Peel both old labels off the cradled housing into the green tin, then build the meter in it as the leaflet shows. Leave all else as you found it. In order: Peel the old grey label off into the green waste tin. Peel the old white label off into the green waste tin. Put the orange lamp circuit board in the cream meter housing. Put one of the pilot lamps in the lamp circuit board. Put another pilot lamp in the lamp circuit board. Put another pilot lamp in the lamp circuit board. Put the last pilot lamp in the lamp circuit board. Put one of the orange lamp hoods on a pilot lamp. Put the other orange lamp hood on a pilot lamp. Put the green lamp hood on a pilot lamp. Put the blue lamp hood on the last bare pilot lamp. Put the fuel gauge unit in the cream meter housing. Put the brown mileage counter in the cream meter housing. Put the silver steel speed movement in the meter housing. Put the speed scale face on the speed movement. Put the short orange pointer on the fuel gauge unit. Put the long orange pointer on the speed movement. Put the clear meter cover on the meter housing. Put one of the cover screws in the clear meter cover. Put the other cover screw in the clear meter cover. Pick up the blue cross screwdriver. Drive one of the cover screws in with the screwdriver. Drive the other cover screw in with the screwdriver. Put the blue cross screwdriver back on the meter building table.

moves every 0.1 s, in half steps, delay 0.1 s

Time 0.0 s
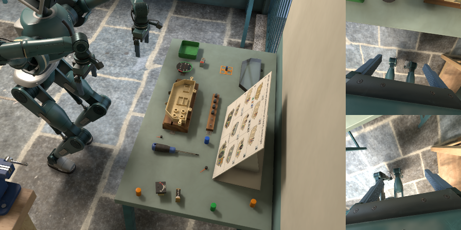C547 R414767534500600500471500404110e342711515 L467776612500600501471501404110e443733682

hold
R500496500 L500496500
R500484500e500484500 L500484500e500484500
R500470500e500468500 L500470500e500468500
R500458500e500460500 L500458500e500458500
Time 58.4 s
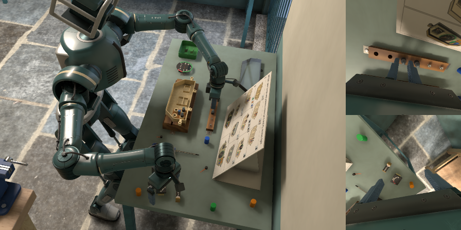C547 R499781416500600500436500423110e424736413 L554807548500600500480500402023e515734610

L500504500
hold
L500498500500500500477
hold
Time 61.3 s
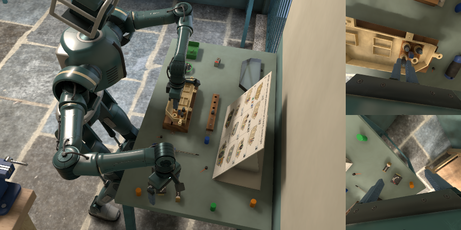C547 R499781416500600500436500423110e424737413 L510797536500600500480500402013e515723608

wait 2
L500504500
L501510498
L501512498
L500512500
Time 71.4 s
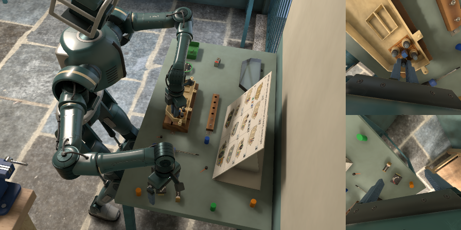C547 R499781417500600500436500423110e424737413 L509800527500600500548500412013e515723598

Le501508498
hold
hold
L502514501
L502506501
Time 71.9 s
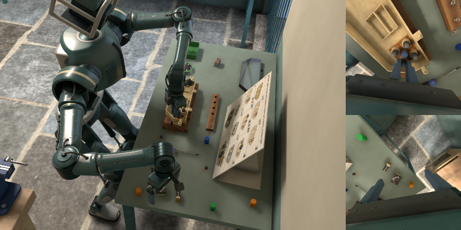C547 R499781417500600500436500423110e424737413 L509800527500600500548500412013e515722598

L502504501
L502504501500500500510
L502504501501500498509
hold
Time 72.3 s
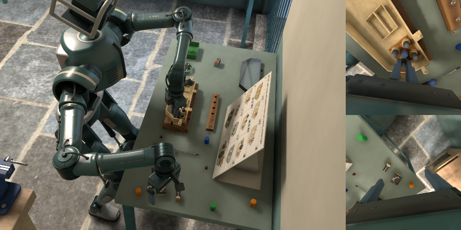C547 R499781416500600500436500423110e424737413 L509801527500600500548500412019e515723598

L500500500500500500500
R497502501500502500460 L500498500
R492508507500510500460 L500492500
R482514513500522500460 L500482500
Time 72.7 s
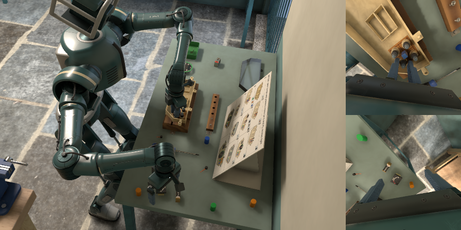C547 R499781417500600500434500424105e423737413 L509801527500600501548500412022e515722598

R466524520500540500460 L500468500
R454534530500556500460 L500454504
R449540536500562500460 L498448529500502500500
R447540535500564500461 L496452557500504500500
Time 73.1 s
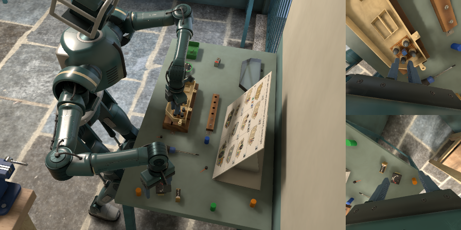C547 R492786421500600500416500445074e417737413 L509794528500600500548500412022e514719599

R447540535500566500500 L496470582500504500500
R450540532500564500500 L495486596500506500500
R458540527502558501500 L497494601500506500500
R467538523502548501500 L497494601500506500500e469496602
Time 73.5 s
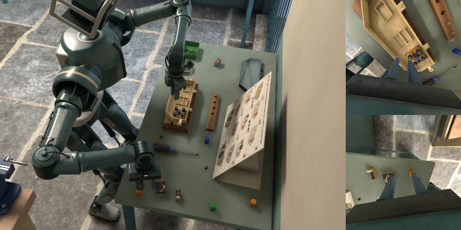C547 R479796429500600500400500497035e404736413 L508787547501600500545500410022e510715623

R478528515500534500500 L496492598502506501500
R486518508500522500500 L495492600502504501500
L495494600502504501500
L495494600501506498500
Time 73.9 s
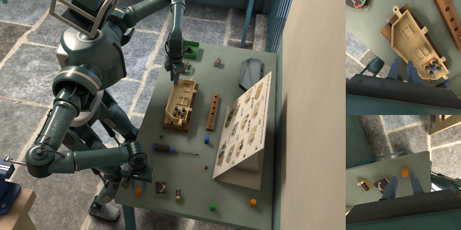C547 R475802432500600500402500520035e402735414 L507785569500600500541500409022e500717646

L497494601501506498500
L497494601502506501500
L497492601502506501500
L495492600
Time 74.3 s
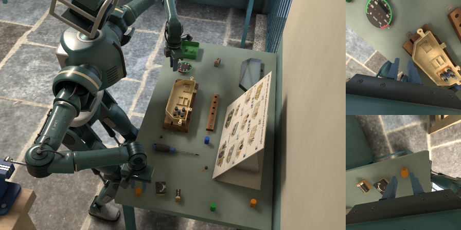C547 R475802432500600500402500520035e402735414 L506783592500600500537499407022e482724666

L495492600503504499500
L497492601503506499500
L497492601502506501500
L497492601502506501500
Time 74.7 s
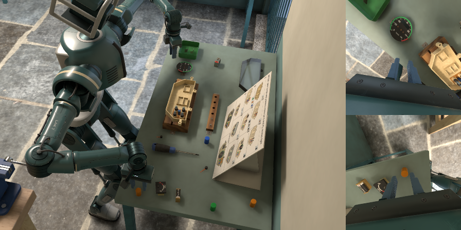C547 R475802432500600501402500520035e402735414 L504782614501600500533500406022e460734677

L497492601501506498500e417548514
L498492599501504498500e427548508
L498494590502504501500e443538503
L498494574502504501500
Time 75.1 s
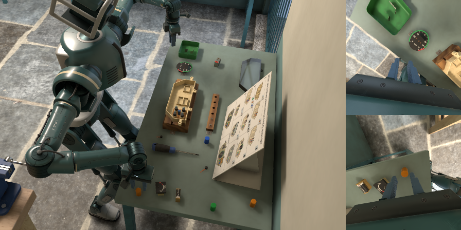C547 R475802432500600501402500520035e402736414 L503780633501600499530499404022e446742679

R500502500 L499496552
L499498531
L501498514
hold
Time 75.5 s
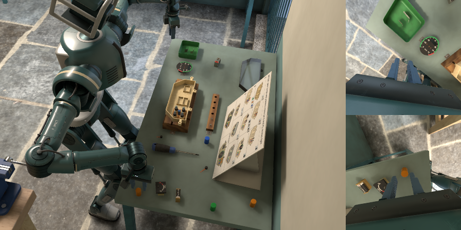C547 R475802432500600500402500520035e402735414 L503779645500600499528499404022e439746679

L502500501
hold
R500502500500500500495 L500500500500502500500
R497516501
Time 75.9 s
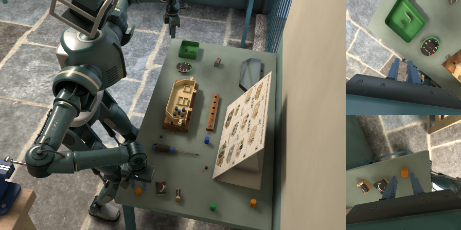C547 R475802432500600500402500520030e402735414 L503779646500600500527500404022e439746679

R495530502
R495534502497500501500
R497528501
R498514499500500500500
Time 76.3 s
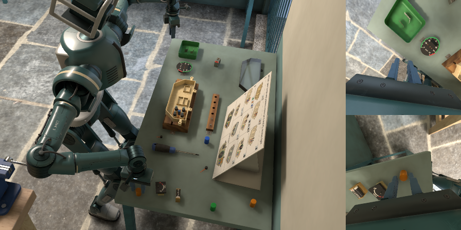C547 R474808433500600499402500520030e403736414 L503779646500600500527500404022e439746679

R498504499
hold
R500500500500500500495
hold
hold
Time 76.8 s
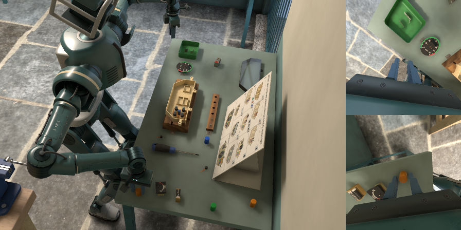C547 R474809433500600500402500520025e403736414 L503779646500600500527500404022e439746679

R500500500500500500495
hold
R500500500500500500495
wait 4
R500488500
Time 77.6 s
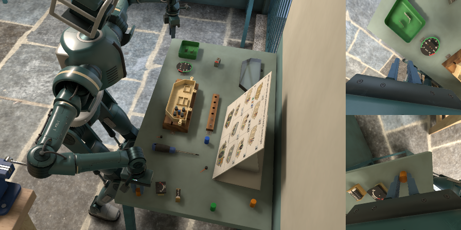C547 R474809433500600500402500520021e403736414 L503779646500600500527500404022e439746679

R501472503
R507448516500494500500
R515428531500488500500
R521422548500482500500
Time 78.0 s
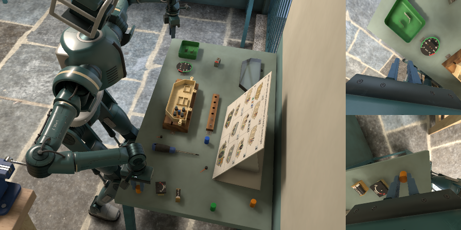C547 R474802434500600500402500518021e402735414 L503779646500600500527500404022e439746679

R528428561502478501500
R536452575502478501500
R541476587500478500500e590510499
R543492592500480500500e599508507
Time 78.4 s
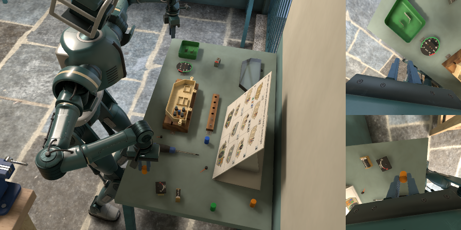C547 R482787449500600500400500501021e418738413 L503779646500600500527500404022e439746679

R545498593500480500500 Le500494500
R545500593500480500500
R545500593500480500500
R544502595502478501500
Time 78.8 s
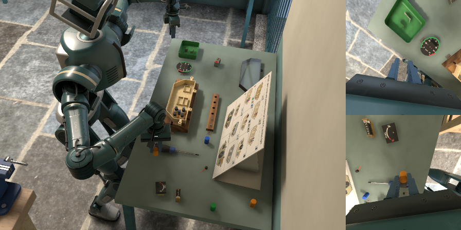C547 R491786470500600499401500485021e442739418 L503779646500600500527500404022e439745679

R544500595503478499500
R545500593501480498500
R545500593500480500500
R545500593500480500500
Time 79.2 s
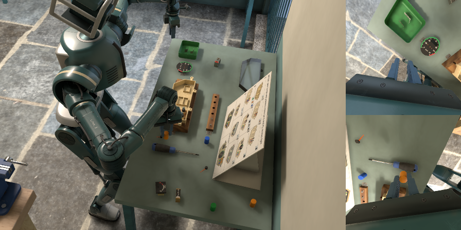C547 R500787489500600500404500471021e458741426 L503779646500600500527500404022e439745679

R543500592501480498500
R542500594501480498500
R544500590501480498500
R540502581501482498500
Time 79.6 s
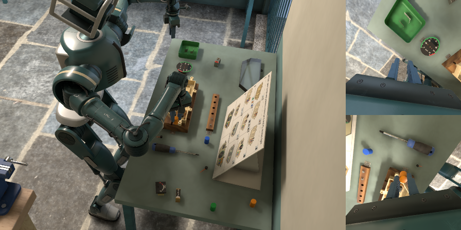C547 R509787510499600500410499457021e476742443 L503779646500600500527500404022e439745679

R531504567500484500500
R521508546500488500500
R512512525503494499500
R504510509503498499500
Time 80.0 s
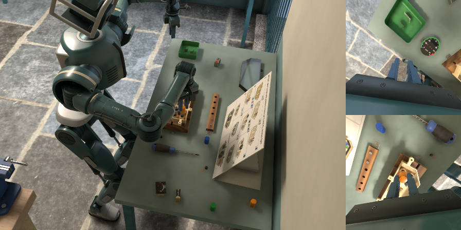C547 R517788525500600499416499445021e485742457 L503779646500600500527500404022e439745679

hold
hold
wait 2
R500502500
R497504501
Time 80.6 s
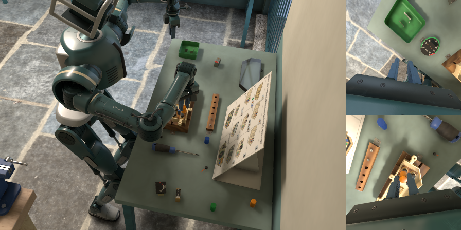C547 R517789526500600500416500445021e485742457 L503779646500600500527500404022e439745679

R496508500
R494508499
R496508500
R497510501
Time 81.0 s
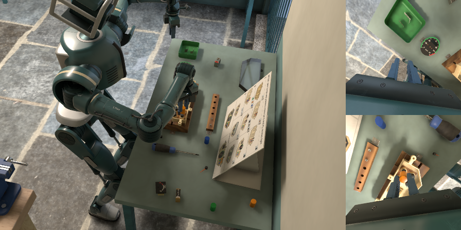C547 R516790525500600500416500445021e485743457 L503779646500600500527500404022e439745679

R497510501
R498510499
R500510500
R500510500
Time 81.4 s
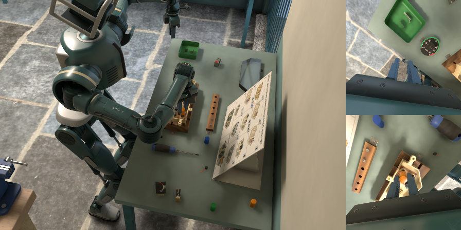C547 R516793525500600500416500445021e484744457 L503779646500600500527500404022e439745679

R500510500
R500510500
R500510500
R500510500
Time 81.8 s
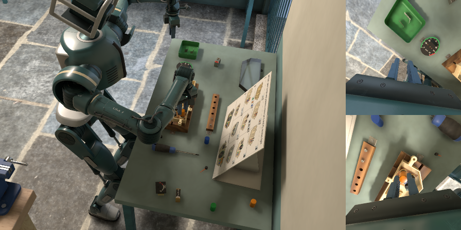C547 R516795526500600500416500445021e484745457 L503779646500600500527500404022e439745679

R500510500
R500510500
R500508500
hold
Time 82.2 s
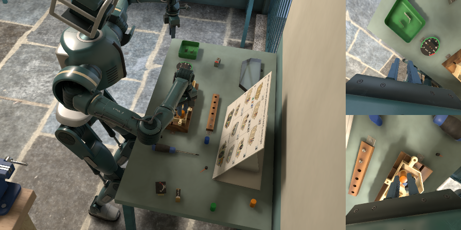C547 R516797526500600500416500445021e484746457 L503779646500600500527500404022e439745679

hold
R500500500
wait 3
R500500500500500500510
R500502500500500500508
hold
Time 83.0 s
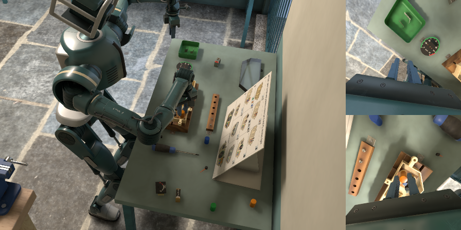C547 R516797526500600500416500445029e484746457 L503779646500600500527500404022e439745679

hold
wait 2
R500492500
R500474500
R500462496500508500506
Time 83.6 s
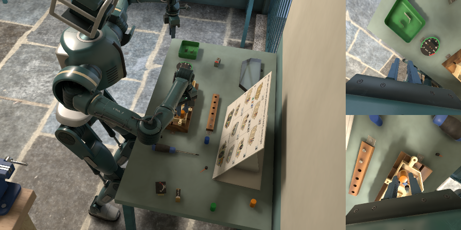C547 R516796525500600500416500445029e484746457 L503779646500600500527500404022e439745679

R500466479497526501500
R502476462497546501500
R503488454497558501500
R502496451495562502500
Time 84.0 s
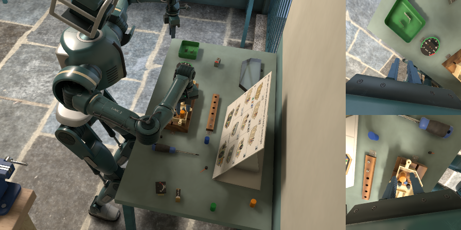C547 R516789518499600499404499474035e482743452 L503779646500600500527500404022e439745679

R503498449495564502500
R503498449497564501500
R502500451497564501500
R502500451495564502500
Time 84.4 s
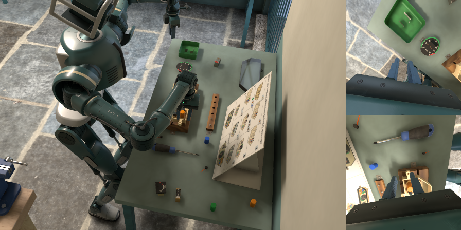C547 R517789507497600497403498522035e478743446 L503779646500600500527500404022e439745679

R502498451495564502500
R502498451497564501500
R502498451497564501500
R502498451496564503500
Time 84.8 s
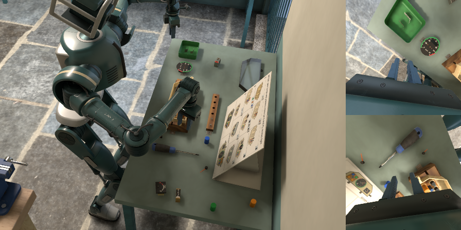C547 R517788496494600496425498566035e473742440 L503779646500600500527500404022e439745679

R502498451496564503500
R502498451496564503500
R502498451499564502500
R501498453501564503500
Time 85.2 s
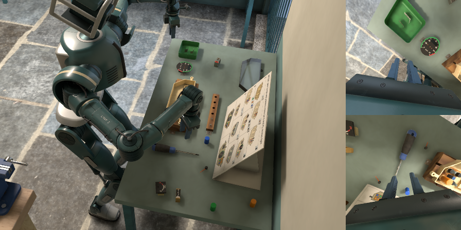C547 R518788485491600498465499594035e468743435 L503779646500600500527500404022e439745679

R501498453500564504500
R503498454500564504500
R503498454501564503500
R503498454501564503500
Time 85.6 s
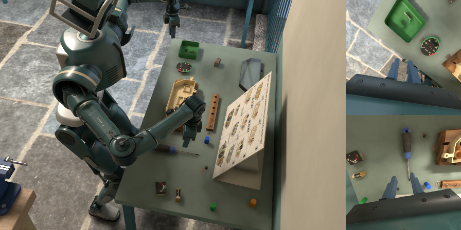C547 R518787475488599504515498599035e463743430 L503779646500600500527500404022e439745679

R503498454502562505500
R503498454502562505500
R503498454501564503500
R504498452501564503500
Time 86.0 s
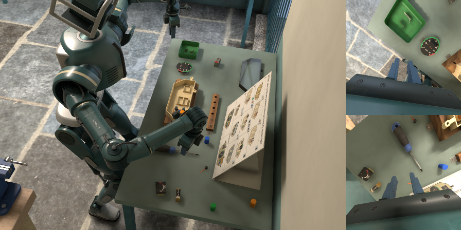C547 R519787465489599511560498580035e457743426 L503779646500600500527500404022e439745679

R505498453501564503500
R505498453501564503500
R505498453501564503500
R505498453504562502500
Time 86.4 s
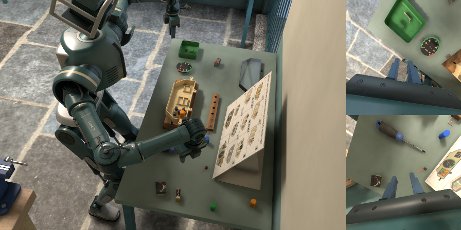C547 R520787455493599516588499548035e453743423 L503779646500600500527500404022e439745679

R505498453504562500500
R505498453503564499500
R505498453503564499500
R506498451504564497500
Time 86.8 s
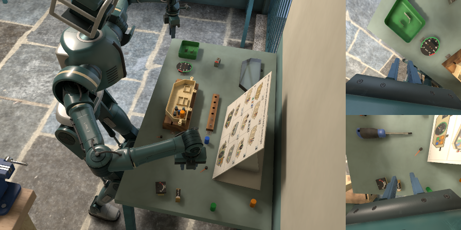C547 R521786443503598520600498494035e446743420 L503779646500600500527500404022e439745679

R507498449504564497500
R507498449503564499500
R506498451503564499500e480490491
R506498451503564499500
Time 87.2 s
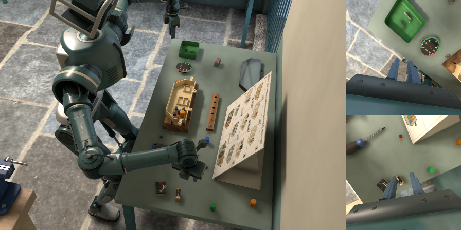C547 R523786432514597518585498448035e440742417 L503779646500600500527500404022e439745679

R506498448504564497500
R505498450504560497500
R503498456503554499500
R503500465503544499500
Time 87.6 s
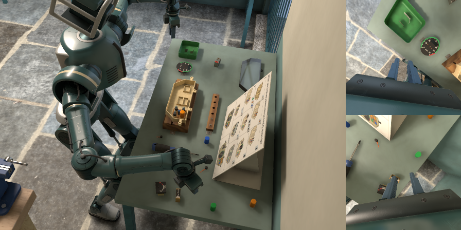C547 R524785423522597513557499418035e437741416 L503779646500600500527500404022e439745679

R504500477502528501500
R502500488500516500500
R500500496
R499500497500502500500
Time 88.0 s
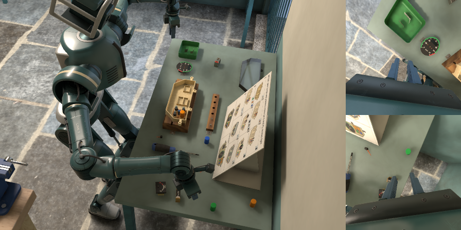C547 R524785418524597510540499408035e436741416 L503779646500600500527500404022e439745679

hold
hold
B501499502
B507493510
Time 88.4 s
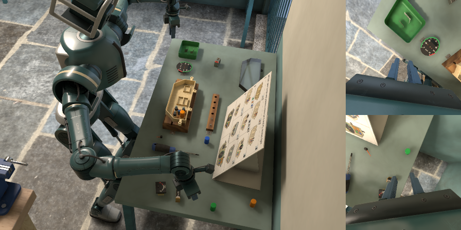C547 R525785418524597510540500408035e437741416 L503779646500600500527500404022e439745679

B515485521
B523478532
B528474539
B530473542
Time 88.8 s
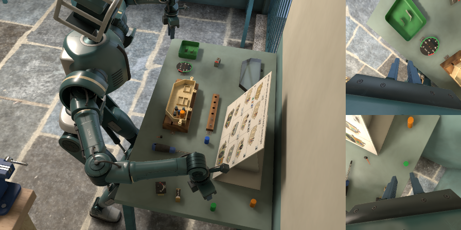C547 R543785418523597512548499412035e456741408 L501779643500600500536500407022e434745671

B528474539
B523478533
B516485523
B507494511
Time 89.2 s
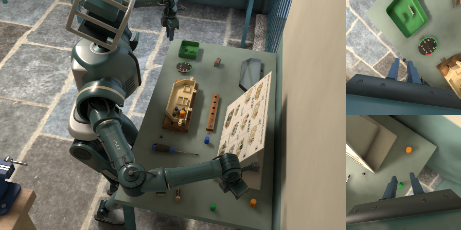C547 R565786420521597514556500417035e478741402 L500779640500600500545500411022e430745661

hold
hold
hold
hold
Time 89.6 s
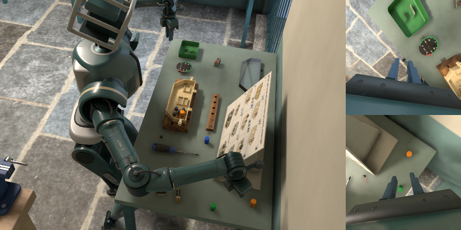C547 R565785421522597514557499418035e479741402 L499779640500600500545500411022e430745661

R500500500
hold
hold
hold
R513510501
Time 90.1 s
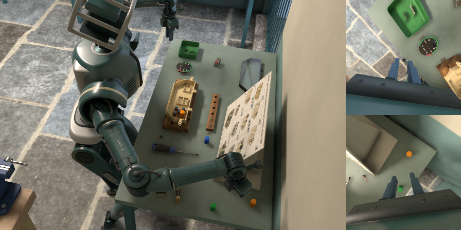C547 R565785421522597514557500418035e479741402 L499779640500600500545500411022e430745661

R532520499
R556536501
R574548502
R572554503
